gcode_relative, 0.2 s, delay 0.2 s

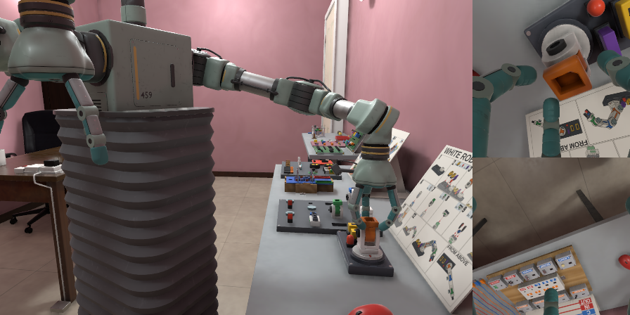R 329 -381 349, 0 0 -100, 49 87 0, 142, tips 0 -82 147, 71 41 147, -71 41 147. L 615 160 121, 2 -6 -100, -42 91 -7, 54, tips 0 56 146, 21 -12 146, -21 -12 147. Base. Camera 763 -602 413, -56 81 -18, 82 57 -2

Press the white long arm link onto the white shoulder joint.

T2 G91 G1 X-12.2 Y35.6 Z17.7 A0.4 B0.2 C0.0 S54.2
